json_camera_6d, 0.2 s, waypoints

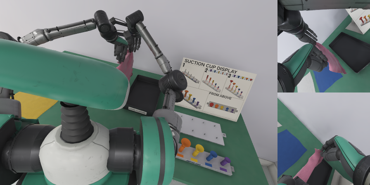R -51 -253 797, -11 73 67, 4 -67 74, 0, tips 15 44 124, 21 57 125, 4 52 126, -12 49 122, -28 52 109. L -89 -170 694, -11 73 67, -51 54 -67, 0, tips 14 -35 123, 20 -48 125, 4 -43 124, -12 -47 122, -28 -48 109. Base. Camera 619, 11 -74 -67
{"right": {"position": [-0.051, -0.253, 0.797], "rotation": [-0.993, -0.111, -0.047, 0.040, -0.670, 0.742], "gripper": 0.000, "thumb": [0.015, 0.044, 0.124], "index": [0.021, 0.057, 0.125], "middle": [0.004, 0.052, 0.126], "ring": [-0.012, 0.049, 0.122], "little": [-0.028, 0.052, 0.109]}, "left": {"position": [-0.089, -0.170, 0.694], "rotation": [0.852, 0.417, -0.315, -0.512, 0.541, -0.667], "gripper": 0.000, "thumb": [0.014, -0.035, 0.123], "index": [0.020, -0.048, 0.125], "middle": [0.004, -0.043, 0.124], "ring": [-0.012, -0.047, 0.122], "little": [-0.028, -0.048, 0.109]}, "base": [0.000, 0.000, 0.000]}

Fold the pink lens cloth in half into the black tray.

{"right": {"position": [-0.051, -0.253, 0.796], "rotation": [-0.993, -0.111, -0.046, 0.040, -0.670, 0.741], "gripper": 0.000, "thumb": [0.016, 0.056, 0.119], "index": [0.020, 0.052, 0.123], "middle": [0.005, 0.048, 0.124], "ring": [-0.012, 0.049, 0.122], "little": [-0.028, 0.052, 0.109]}, "left": {"position": [-0.090, -0.171, 0.693], "rotation": [0.852, 0.417, -0.316, -0.512, 0.541, -0.667], "gripper": 0.000, "thumb": [0.016, -0.045, 0.120], "index": [0.020, -0.039, 0.121], "middle": [0.005, -0.043, 0.123], "ring": [-0.012, -0.047, 0.122], "little": [-0.028, -0.048, 0.109]}, "base": [0.000, 0.000, 0.000]}
